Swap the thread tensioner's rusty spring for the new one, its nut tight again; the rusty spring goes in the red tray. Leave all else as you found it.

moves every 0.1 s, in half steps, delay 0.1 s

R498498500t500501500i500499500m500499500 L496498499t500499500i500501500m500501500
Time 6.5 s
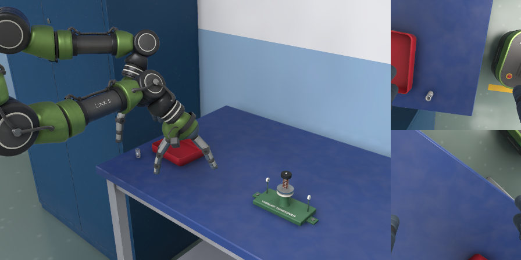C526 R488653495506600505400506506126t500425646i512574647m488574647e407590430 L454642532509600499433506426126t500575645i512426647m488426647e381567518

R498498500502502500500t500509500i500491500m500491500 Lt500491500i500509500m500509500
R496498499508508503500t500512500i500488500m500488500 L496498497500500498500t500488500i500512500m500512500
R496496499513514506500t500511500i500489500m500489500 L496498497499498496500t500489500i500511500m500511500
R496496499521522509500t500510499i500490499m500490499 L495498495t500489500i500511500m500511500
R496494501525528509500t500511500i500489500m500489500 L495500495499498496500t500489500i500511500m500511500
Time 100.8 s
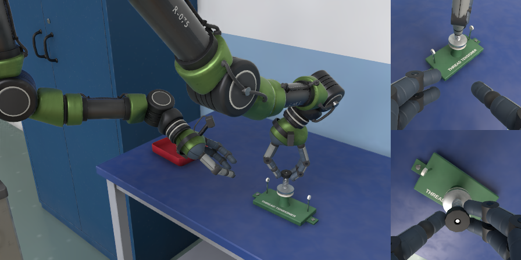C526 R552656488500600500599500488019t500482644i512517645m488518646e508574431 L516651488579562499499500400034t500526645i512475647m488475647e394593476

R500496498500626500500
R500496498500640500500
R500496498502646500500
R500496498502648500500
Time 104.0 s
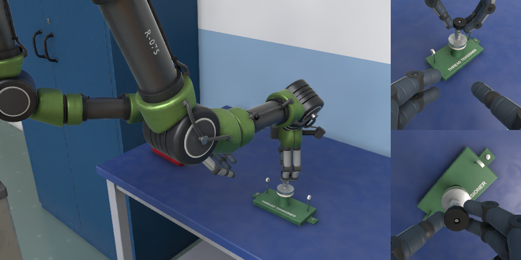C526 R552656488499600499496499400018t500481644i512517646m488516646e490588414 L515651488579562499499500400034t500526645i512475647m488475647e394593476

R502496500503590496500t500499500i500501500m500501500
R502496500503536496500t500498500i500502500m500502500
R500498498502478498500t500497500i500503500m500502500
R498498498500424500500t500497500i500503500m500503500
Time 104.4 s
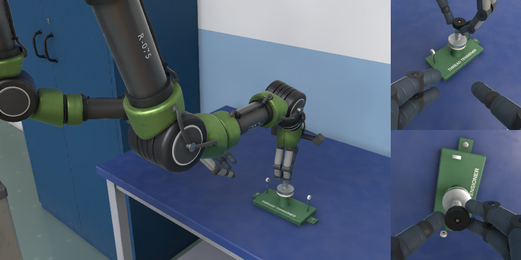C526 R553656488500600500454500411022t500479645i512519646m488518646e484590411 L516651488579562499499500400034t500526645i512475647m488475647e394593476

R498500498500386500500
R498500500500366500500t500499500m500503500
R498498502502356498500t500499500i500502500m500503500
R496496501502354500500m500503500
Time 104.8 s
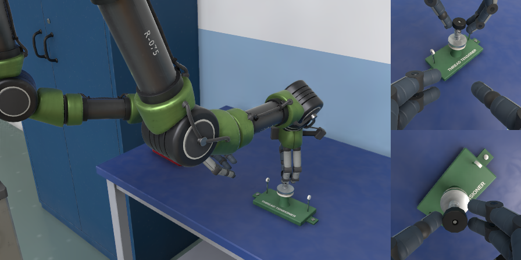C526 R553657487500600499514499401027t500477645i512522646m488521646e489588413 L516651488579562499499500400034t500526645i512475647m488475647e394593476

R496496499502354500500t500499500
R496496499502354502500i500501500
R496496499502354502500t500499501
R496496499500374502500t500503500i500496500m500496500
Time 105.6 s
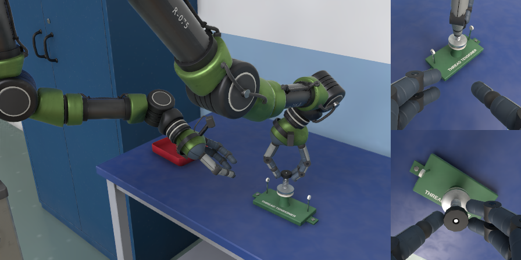C526 R552656488500600500599500488024t500479645i512520646m488520646e508574430 L516651488579562499499500400034t500526645i512475647m488475647e394593476

R498498500500614500500t500508497i500494498m500494498
R500498500500634500500t500513496i500490497m500490497
R500498500502642500500i500492498
R502498500502644500500
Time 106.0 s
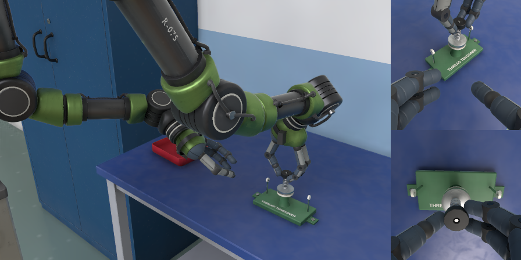C526 R552656488500600499574499432018t500481644i512517645m488516645e502581423 L515651488579562499499500400034t500526645i512475647m488475647e394593476

R502498500502646500500i500493498m500495499
R502498500502644500500
R502496498502640498500
R502496500503624496500t500506498i500496499m500497499
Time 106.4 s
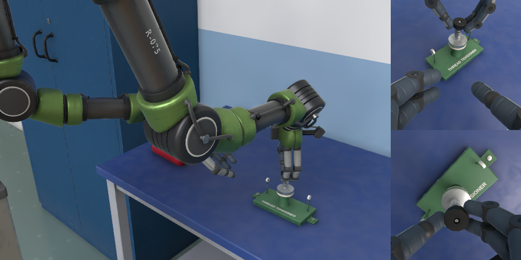C526 R552656488499600499500499400018t500481644i512517645m488516645e490587414 L515651488579562499499500400034t500526645i512475647m488475647e394593476

R502496500503596496500t500501500i500499500m500500499
R502498500503548496500t500499500i500501500m500501500
R500498498502488498500t500497500i500502500m500502500
R500498498500434498500t500497500i500503500m500502500
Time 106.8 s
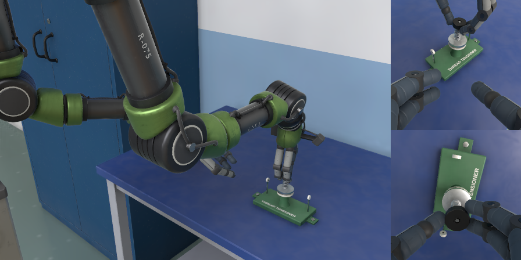C526 R552656488500600500453500412021t500480645i512519646m488518645e484590411 L516651488579562499499500400034t500526645i512475647m488475647e394593476

R498498498500392500500
R498500500500370500500m500502500
R498498502502358500500
R498496502502354500500
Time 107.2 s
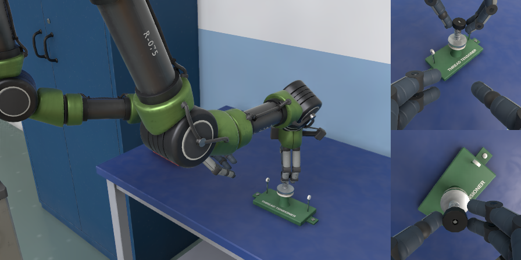C526 R553657487500600499510499400026t500477645i512521646m488519645e489588413 L516651488579562499499500400034t500526645i512475647m488475647e394593476

R496496499502354500500
R496496499502354500500m500501500
R496496499502354502500t500499500i500501500m500502500
R496496499500368502500t500499501m500502501
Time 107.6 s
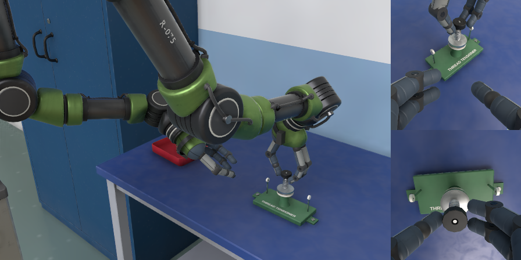C526 R552657487501600500580499440027t500477645i512521646m488520646e500582421 L516651488579562499499500400034t500526645i512475647m488475647e394593476

R496496497500398502500t500503500i500498500m500499500
R496496497500432502500t500507498i500494499m500495499
Rt500502500i500499500m500499500
Rt500501500
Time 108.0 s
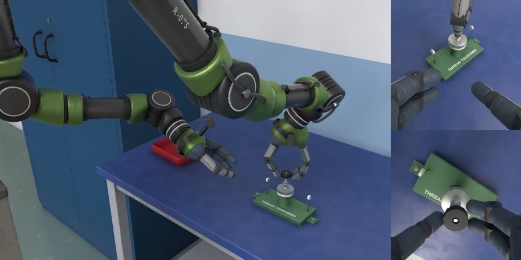C526 R552656487500600500600500493022t500480644i512519646m488519645e508574430 L516651488579562499499500400034t500526645i512475647m488475647e394593476

R498496498500496500500t500504499i500498500m500498500
Rt500508497i500495499m500495499
Rt500509497i500494498m500494498
R498498498500504500500t500506498i500497499m500497499
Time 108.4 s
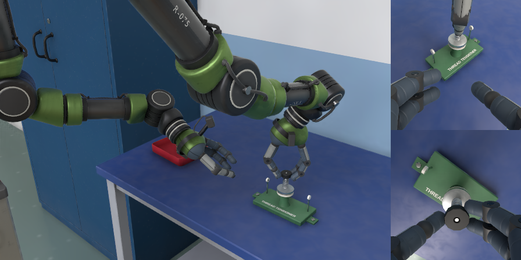C526 R552656487500600500600500496020t500481644i512518646m488518646e509573431 L516651488579562499499500400034t500526645i512475647m488475647e394593476

R500498500500530500500t500507498i500497499m500496499
R500498500500562500500
R500498500500598500500t500509497i500495498m500494498
R500498500500624500500t500511496i500494498m500493498
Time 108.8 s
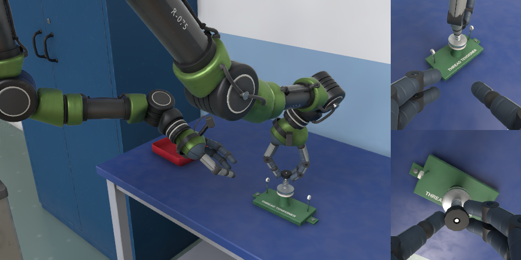C526 R552656488500600500597500476019t500481644i512517645m488518645e507575429 L516651488579562499499500400034t500526645i512475647m488475647e394593476

R500498500500638500500
R500498500502644500500
R502498500502646500500i500495499
R502498500502646498500
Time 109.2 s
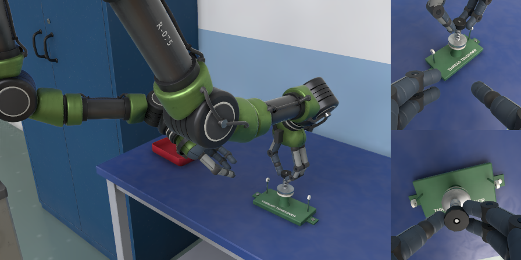C526 R552657488500600499554499416018t500481644i512516645m488517645e498583420 L515651488579562499499500400034t500526645i512475647m488475647e394593476

R502498498502644498500
R502496498502638498500t500510497
R502496498504616499500t500504499i500498500m500497500
R502496500504588497500t500499500i500501500m500501500
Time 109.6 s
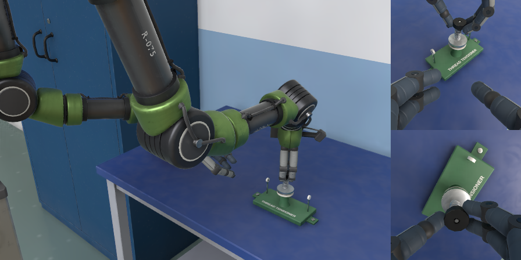C526 R552656488499600499476499403018t500481644i512516645m488517645e488589413 L515651488579562499499500400034t500526645i512475647m488475647e394593476

R500498500503532496500t500498500i500502500m500502500
R500498498500472498500t500497500i500503500m500503500
R498500498500418500500
R498500500500384500500
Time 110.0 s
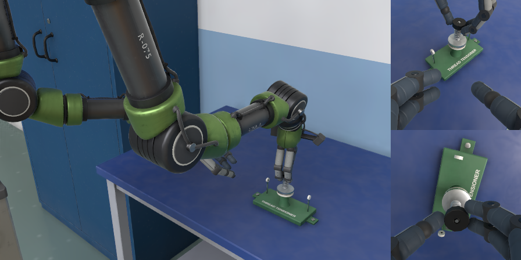C526 R553656488500600500463500407023t500479644i512519646m488520646e484590411 L516651488579562499499500400034t500526645i512475647m488475647e394593476

R498498502502366500500
R496498501502356498500
R496496499502354498500
R498496500502354500500t500499500i500502500m500501500
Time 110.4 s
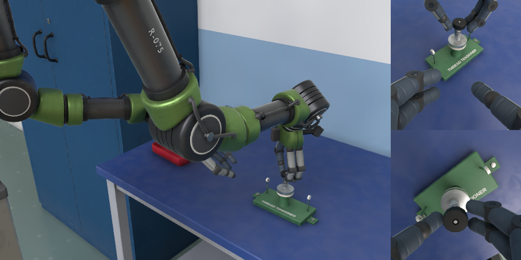C526 R552657487500600499536499407026t500478644i512520646m488521646e492587415 L516651488579562499499500400034t500526645i512475647m488475647e394593476

R498496500502354502500i500503500m500502500
R496496499500356502500t500498501i500500501m500500501
R496496499500376502500t500500501i500500501
R494496497500408502500t500504499i500497499m500496499
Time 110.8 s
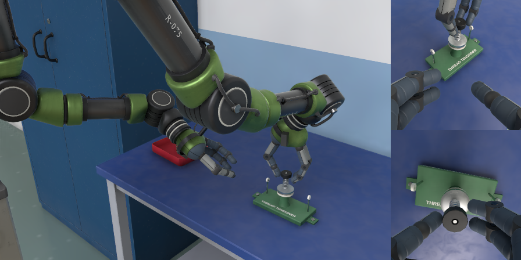C526 R552657487501600500593499463028t500476645i512521646m488522646e504579425 L516651488579562499499500400034t500526645i512475647m488475647e394593476

R496496497500466502500t500504500i500496500m500496500
R496496497500528500500t500504500i500497500
R498498500500582500500t500501500i500500501m500499500
R500498500500618500500t500505498i500497499m500496499
